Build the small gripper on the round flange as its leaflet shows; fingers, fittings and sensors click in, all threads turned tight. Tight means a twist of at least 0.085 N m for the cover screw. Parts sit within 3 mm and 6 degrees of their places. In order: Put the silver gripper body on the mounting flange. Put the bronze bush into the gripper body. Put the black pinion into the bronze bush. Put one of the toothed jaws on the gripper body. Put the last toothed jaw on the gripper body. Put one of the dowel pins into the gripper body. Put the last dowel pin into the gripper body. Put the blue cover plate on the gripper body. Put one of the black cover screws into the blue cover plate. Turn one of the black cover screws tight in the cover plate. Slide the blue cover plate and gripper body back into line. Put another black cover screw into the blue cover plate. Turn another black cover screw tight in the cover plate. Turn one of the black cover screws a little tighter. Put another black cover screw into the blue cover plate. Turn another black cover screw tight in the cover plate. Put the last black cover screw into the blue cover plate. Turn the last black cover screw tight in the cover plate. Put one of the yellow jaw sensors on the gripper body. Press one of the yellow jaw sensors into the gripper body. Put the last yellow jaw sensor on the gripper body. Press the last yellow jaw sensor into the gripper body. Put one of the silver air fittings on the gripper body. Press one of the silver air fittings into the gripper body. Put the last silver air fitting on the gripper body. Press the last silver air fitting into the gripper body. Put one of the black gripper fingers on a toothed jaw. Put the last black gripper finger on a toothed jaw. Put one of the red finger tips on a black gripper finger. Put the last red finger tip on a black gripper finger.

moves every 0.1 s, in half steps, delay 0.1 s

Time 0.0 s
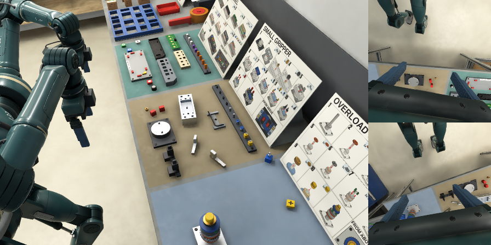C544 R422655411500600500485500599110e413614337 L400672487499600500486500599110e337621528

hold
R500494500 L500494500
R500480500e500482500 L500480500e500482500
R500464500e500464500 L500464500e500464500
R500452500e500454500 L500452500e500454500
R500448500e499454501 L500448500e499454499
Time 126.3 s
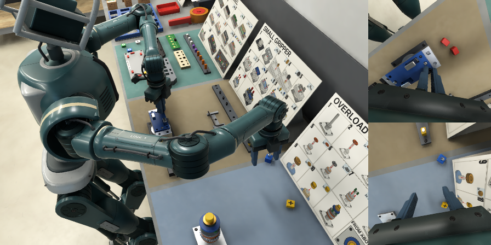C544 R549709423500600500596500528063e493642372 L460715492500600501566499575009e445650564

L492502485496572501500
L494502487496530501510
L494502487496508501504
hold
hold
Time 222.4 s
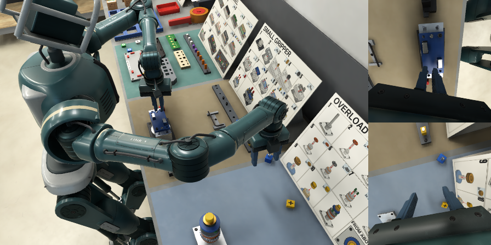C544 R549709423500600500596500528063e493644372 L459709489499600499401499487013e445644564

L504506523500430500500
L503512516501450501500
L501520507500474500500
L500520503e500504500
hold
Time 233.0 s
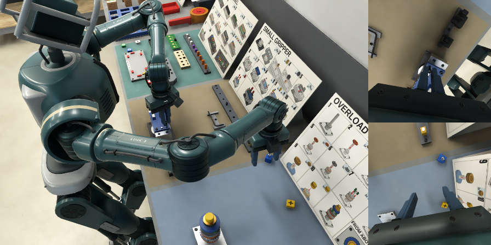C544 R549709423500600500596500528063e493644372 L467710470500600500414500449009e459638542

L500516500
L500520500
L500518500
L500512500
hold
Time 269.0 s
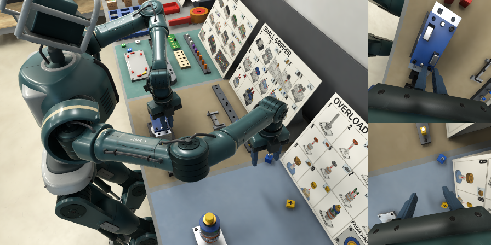C544 R549709423500600500596500528063e493644372 L467715469500600500588500548012e460638541

L499500499499478501500
L500500500499442501500e499492499
L500500503500416500500
L503500503500408500500
L503502503500426500487
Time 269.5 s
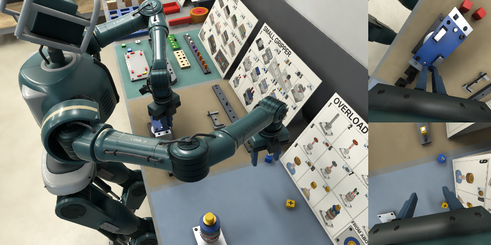C544 R549709423500600500596500528063e493644372 L467715469500600500559500580013e459637541

L503502503500462500500
hold
hold
L499500499499514501500
L499500499500538500500
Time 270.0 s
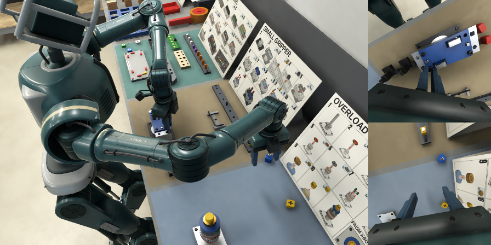C544 R549709423500600500596500528063e493644372 L468715469500600500538500592009e459637541

L499500499500542500500
L499500499500524500500
hold
hold
L499500499500526500500
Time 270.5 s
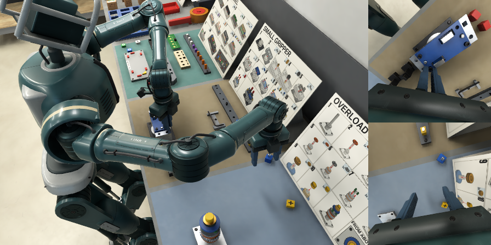C544 R549709423500600500596500528063e493644372 L468715469500600499557501582009e459638541

L497500497500550500500
L497500497500562500500e502500496
L496500498500558500500
L497500500500538500500
hold
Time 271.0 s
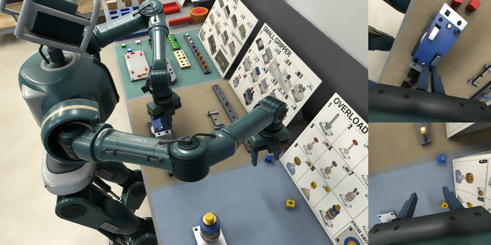C544 R549709423500600500596500528063e493644372 L467715469500600499586500550009e459638541

hold
hold
L500500500501500501510
L500500500501500501504
L500500500500480500500
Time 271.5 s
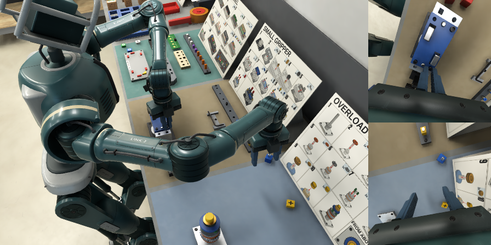C544 R549709423500600500596500528063e493644372 L467715469499600500588501548009e460638540

L501500501500444500500
L503500503500416500500
L503500503500408500500e499492499
L503500503499426499500
L501500501500462500500
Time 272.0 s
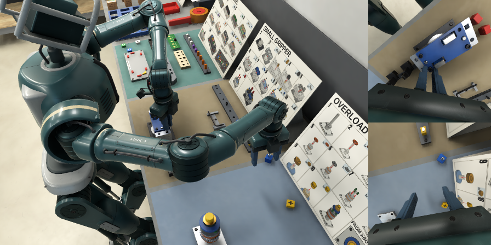C544 R549709423500600500596500528063e493644372 L468715469500600500542500591013e459637541

hold
L500500500500500500500
hold
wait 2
L500500500500500500487
hold
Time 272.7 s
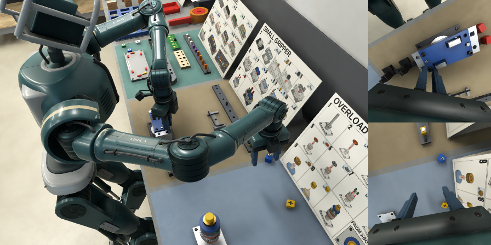C544 R549709423500600500596500528063e493644372 L468715469500600500538500593013e459637541

hold
hold
L499500499500514500500
L499500499500538500500
L500500497500542500500
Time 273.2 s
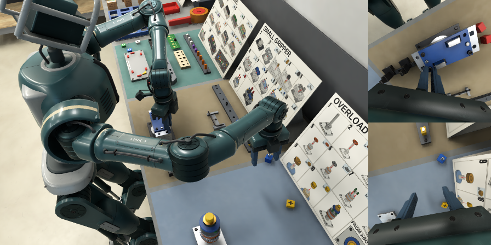C544 R549709423500600500596500528063e493644372 L468715469500600500544500590008e459637541

L500500497500524500500
hold
hold
L499500499500526500500
L497500497500550500500
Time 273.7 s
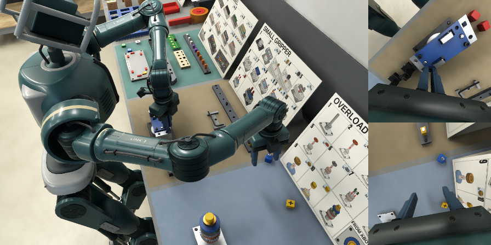C544 R549709423500600500596500528063e493644372 L468715469500600500559500581008e459638541

L497500497500562500500
L497500497500558500500
L499500499500538500500e500496497
hold
hold
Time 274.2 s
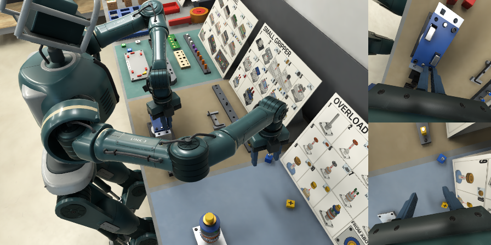C544 R549709423500600500596500528063e493644372 L467715469500600499587501549008e459638541

hold
L499500499500500500510
L500500500500500500504
hold
hold
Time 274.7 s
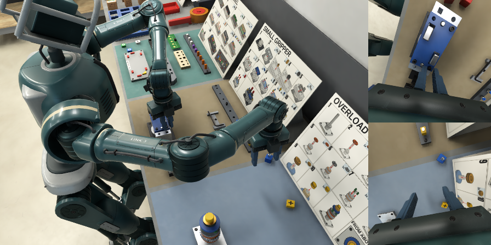C544 R549709423500600500596500528063e493644372 L467715469500600499588500548012e459638541

L497500500500482500500
L500500500500448500500
L501500501499420501500
L503500503499408501500
L504500504500422500488
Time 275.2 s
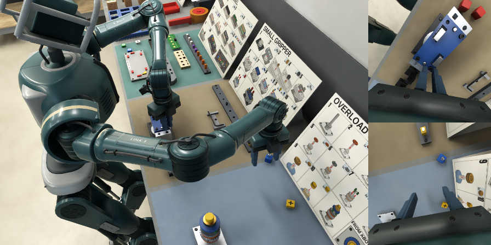C544 R549709423500600500596500528063e493644372 L468715469500600499561501579012e459638541

L503500503500458500500
L500500500
hold
L499500499500512500500e500494497
L499500499500536500500
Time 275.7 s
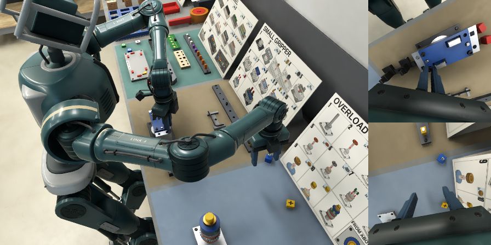C544 R549709423500600500596500528063e493644372 L468715469500600499538501592008e459637541

L499500499500544500500
L499500499500526500500
hold
hold
L499500499500524500500
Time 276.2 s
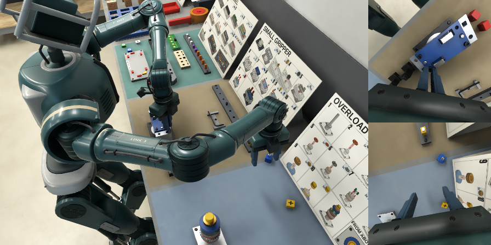C544 R549709423500600500596500528063e493644372 L468715469500600499558501582008e459637541

L497500497500550500500
L497500497500562500500
L497500497500560500500
L499500499500538500500
hold
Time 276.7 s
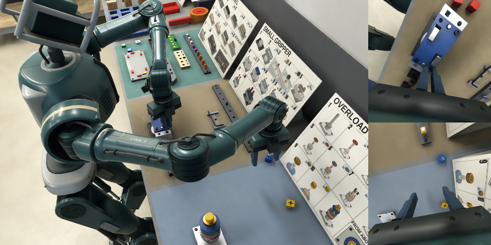C544 R549709423500600500596500528063e493644372 L467715469499600499584501554008e459638541

hold
hold
L499500499501500499510
L499500499501500499504
hold
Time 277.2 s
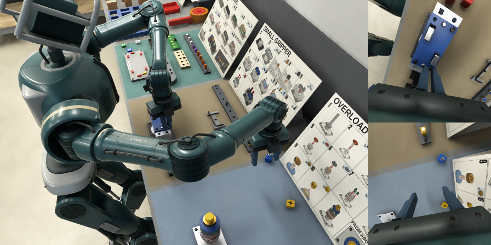C544 R549709423500600500596500528063e493644372 L467715469500600499587500548011e459638541

hold
L499490501
L499472501
L513462512499488501500
L541466534499466501500e481478527
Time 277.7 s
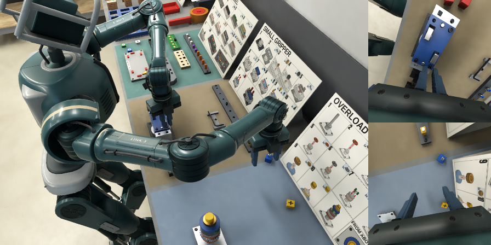C544 R549709423500600500596500528063e493644372 L468710470500600499586500551012e458636542

L569480554499446501512
L584500567500434500500
L589514573500430500500
L592522573500428500500
L592522573500428500500
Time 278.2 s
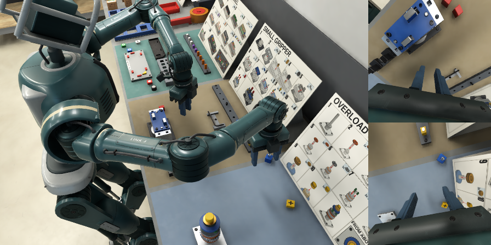C544 R549709423500600500596500528063e493644372 L490710486500600499544501590024e454637550

L591522572501428499500e498514507
L592522573501426499500e504512496
L594522572499428499500
L589526570499430499500
L585528566501432499500
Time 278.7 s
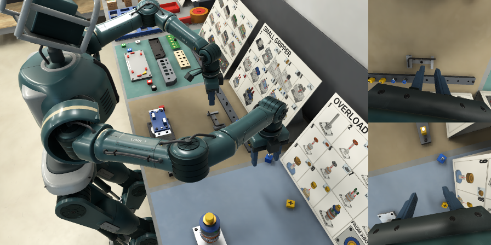C544 R549709423500600500596500528063e493644372 L514716506500600499479501598024e456643549

L572530554501444499500
L552528537501460499500
L530522522500478497500
L512510508500490497500
hold
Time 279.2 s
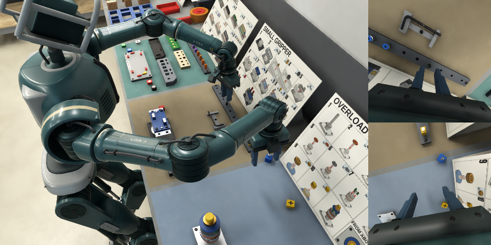C544 R549709423500600500596500528063e493644372 L526722515501600499448501586024e459649544

hold
L500500500500502500500
hold
hold
Re501492501 L500514500
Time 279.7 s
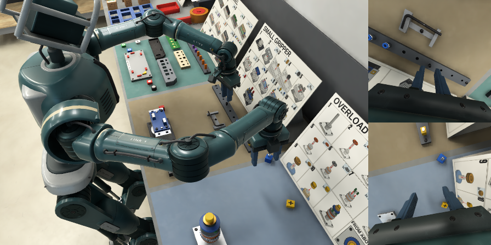C544 R549709423500600500596500528063e493644372 L526722515501600500449501586024e459649544

L500528500
L500534500
L500530500
L500516500
L500506500
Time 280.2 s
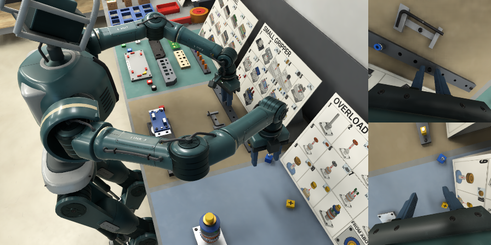C544 R549709423500600500596500528063e493643372 L526729515501600499449501586024e460652543

hold
L500500500500500500476
hold
hold
hold
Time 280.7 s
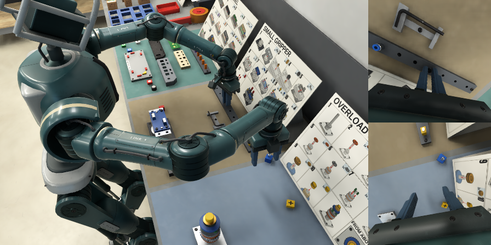C544 R549709423500600500596500528063e493643372 L526729515501600500449501586009e460652543

hold
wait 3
L499476499
L492448497500494500500
L465428488500478500500
L432426478501460501500
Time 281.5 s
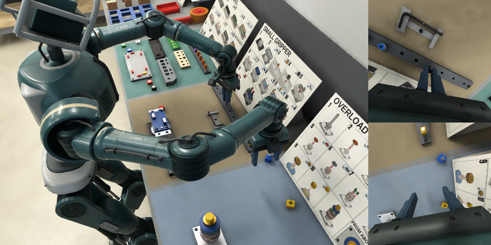C544 R549709423500600500596500528063e493643372 L525722514501600500446501584009e458646547

L404440467501442501500
L386460462499432501500e458444549
L378472459499426501500
L376476457499424501500
L375478456499424501500
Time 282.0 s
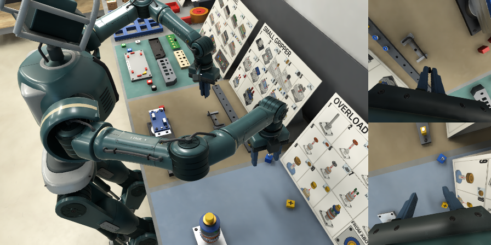C544 R549709423500600500596500528063e493643372 L497709505501600500409501542009e447632559

L375478456499424501500
L374478457499424501500e475460508
L376482457497426503500e480458502
L379492458497426503500
L386504459499430501500
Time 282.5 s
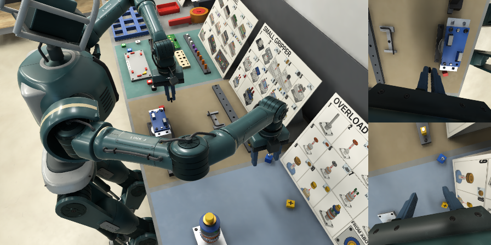C544 R549709423500600500596500528063e493643372 L465703494500600499403500475009e441622561

L425524473499454501500
L467540487499480501500
L492532497
hold
hold
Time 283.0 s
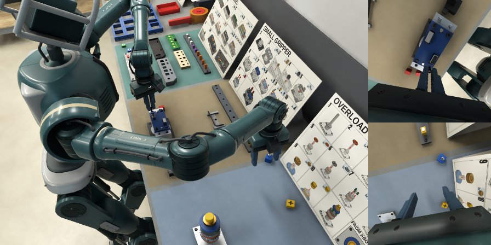C544 R549709423500600500596500528063e493643372 L451709490500600499414499449009e444623558

L500500500
hold
L499502501501500501500
L499506501
L500512500
L501516501
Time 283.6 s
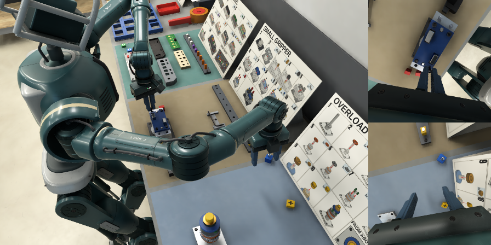C544 R549709423500600500596500528063e493643372 L451710490499600500414499449009e445624558

L501518501
L501518501
L500512500
hold
hold
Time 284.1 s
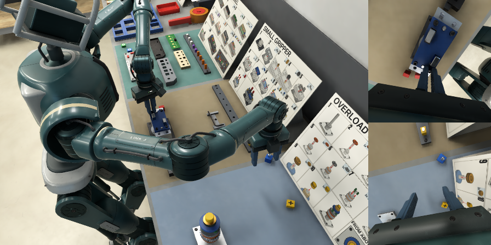C544 R549709423500600500596500528063e493643372 L451714490499600500414499449009e446626557

L501502499500528500500e502494496
L501502499500558500500
L501502499500572500500
L501502499500568500510
L501502499499542499504
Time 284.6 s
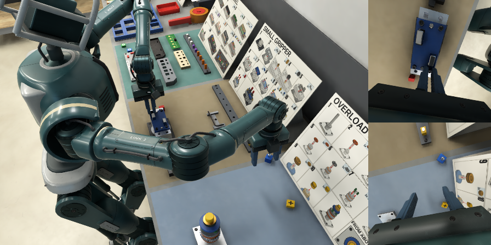C544 R549709423500600500596500528063e493643372 L451714490499600500401499486009e446625557

L500500500499516499500
L499490501
L500484500500500500487
L500488500
hold
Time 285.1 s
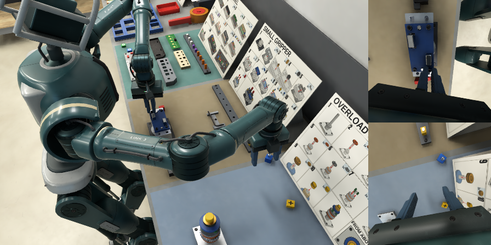C544 R549709423500600500596500528063e493643372 L451712490500600499400500499004e445625558

hold
hold
L500506500
L501512501500508500500
L501510501500546500500e501502499
L501508501500588500500e501500499
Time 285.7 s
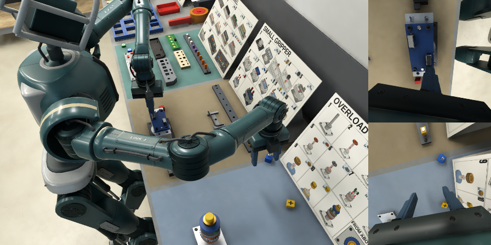C544 R549709423500600500596500528063e493643372 L451713490500600499400500504000e445625558

L501508501500608500500e501502499
L501508501500614500500e501502499
L501508501500614500500
L501508501503614500500
L501508501501614499500
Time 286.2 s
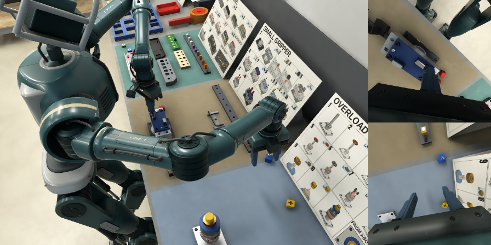C544 R548709423500600500596500528063e493643372 L451713490499600499447501585000e445625558

L501508501500614500500e501504501
L501508501500614500500e501500499
L501508501501614499500
L503508500501614499500
L503508500500614500500
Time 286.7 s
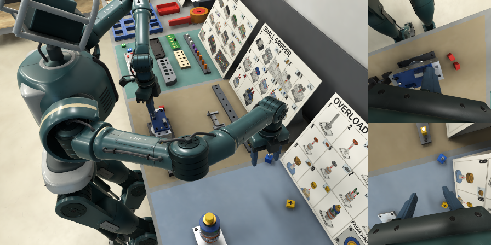C544 R548709423500600500596500528063e493643372 L451713490499600499546501589000e445625558

L503508500500614500500e503504497
L503508500501606499500e504500496
L503508500501568499500
L503508500500528500500
hold
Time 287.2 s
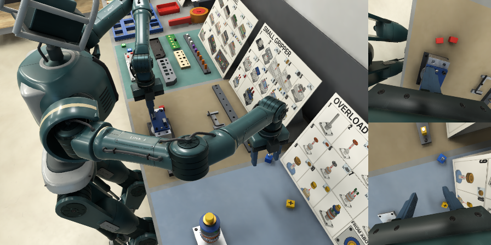C544 R548709423500600500596500528063e493643372 L451713490499600499596501528000e445625558

hold
L503502500
L503496500500490500500
L503496500500450500500
L500498500499406499500e497494500
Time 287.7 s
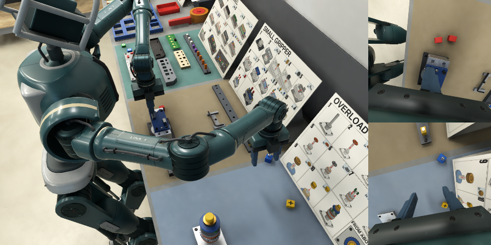C544 R549709423500600500596500528063e493643372 L451712490499600499594501533000e445625558

L500500500499384499500
L500500500500380500500
L500500500500378500500e500494497
L500500500500378500500
L500500500499378501500e499494499
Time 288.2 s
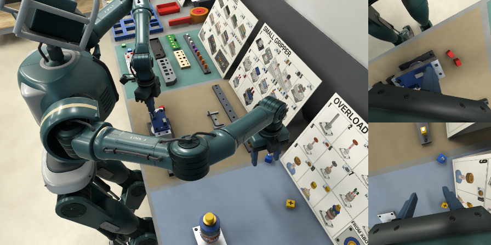C544 R549709423500600500596500528063e493643372 L451712490500600499518501598000e445624558

L500500500499378501500
L500500500500378500500
L500500500500378500500e500494497
L500500500500378500500
L500500500500378500500
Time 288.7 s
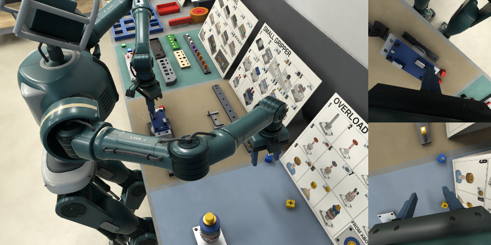C544 R549709423500600500596500528063e493643372 L451712490499600499419500559000e445623557

L499500501500378500500e499494499
L500500500499378499500
L500500500499378499500e499492496
L500500500500378500500
L499500499499378501500e499494496
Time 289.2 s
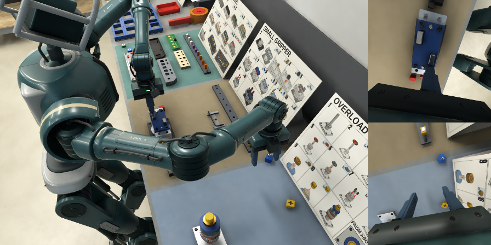C544 R549709423500600500596500528063e493643372 L451712490499600499411499454000e445622557

L499500499499378501500
L500500500500378500500
L500500500500378500500e500492494
L500500500500378500500
L500500500500378500500
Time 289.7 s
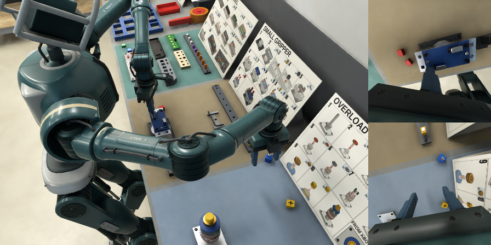C544 R549709423500600500596500528063e493643372 L451712490499600499502499400000e444620556

L500500500500378500500e502492493
L500500500500378500500
L500500500500378500500e500490494
L501502499499386501500
L500506500499428501500
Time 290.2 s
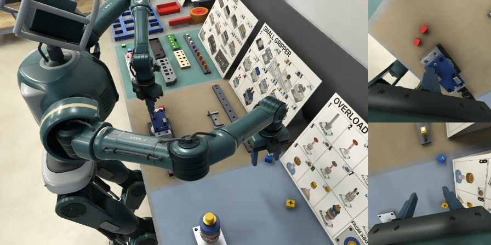C544 R549709423500600500596500528063e493643372 L451712490499600499590500457000e445618555

L500510500500480500500
L500508500500544500500e504502496
L500508500500596500500e503504497
L500508500500620500500e503508500
L500508500500624500500e504510502
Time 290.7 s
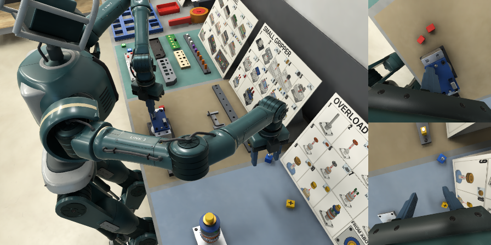C544 R548709423500600500596500528063e493643372 L451713490499600499578500438000e445619555

L499508501500624500500e503510503
L499508501501624499500e503510503
L500508503501624499500e503510503
L500508503500624500500e501508504
L501508501500624500500e503508503
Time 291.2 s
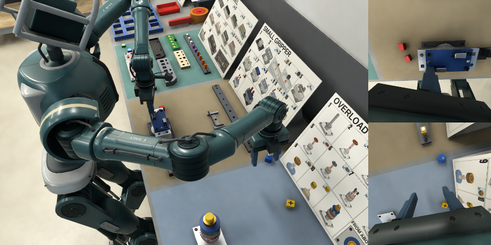C544 R549709423500600500596500528063e493643372 L451713490499600499479499402000e445620555

L501508501500624500500e503508500
L501508501501624499500
L501508501501624499500
L501508501500624500500
L501508501500624500500e501506501
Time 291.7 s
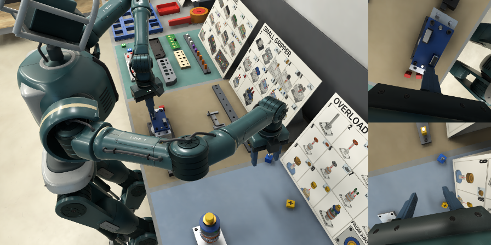C544 R548709423500600500596500528063e493643372 L451713490500600499407499464000e445621556

L503508500500626500500e503502497
L503508500501626499500e504504496
L503508500500624500500e503508500
L503508500500624500500e503508500
L503508500500624500500e503508500
